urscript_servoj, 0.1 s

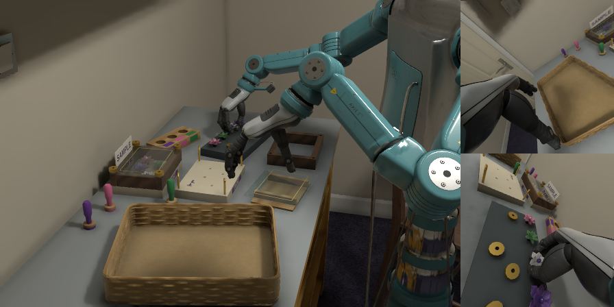R joints 29 49 -15 45 87 -55 -65, 476 -545 822, 0 0 -100, 92 40 0, 11, tips 14 32 123, 24 56 125, 6 60 124. L joints 44 43 -32 123 37 -98 45, 478 233 1056, 0 0 -100, -100 0 0, 96, tips 15 12 123, 21 -106 124, 4 -106 125. Torso joints 377. Base. Camera 609 1219 1547, -6 -91 -42, -100 7 -1
servoj([0.5121, 0.8602, -0.2543, 0.7812, 1.5213, -0.9527, -1.1289]) # right
rq_move(225) # right
set_thumb([0.014, 0.032, 0.123]) # right
set_index([0.024, 0.056, 0.125]) # right
set_middle([0.006, 0.060, 0.124]) # right
servoj([0.7729, 0.7437, -0.5661, 2.1499, 0.6474, -1.7049, 0.7861]) # left
rq_move(0) # left
set_thumb([0.015, 0.012, 0.123]) # left
set_index([0.021, -0.106, 0.124]) # left
set_middle([0.004, -0.106, 0.125]) # left
set_torso([0.377])
set_base([0.000, 0.000, 0.0000])

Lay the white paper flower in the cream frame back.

rq_move(231) # right
set_thumb([0.015, 0.032, 0.123]) # right
set_index([0.023, 0.054, 0.124]) # right
set_middle([0.006, 0.062, 0.125]) # right
set_base([0.000, 0.000, -0.0001])
